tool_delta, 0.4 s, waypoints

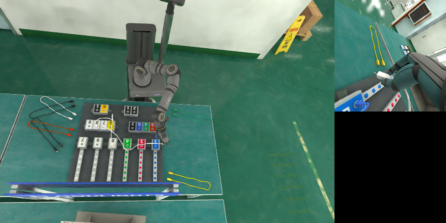R 158 1210 398, -5 99 -14, 50 -10 -86, 1, tips 13 29 104, 14 49 105, 5 37 53. Base. Camera 1366, 13 88 46, 99 -15 0

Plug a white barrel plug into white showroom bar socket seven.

R406463458539481458499t502516494i503484493m500500500 B500500500
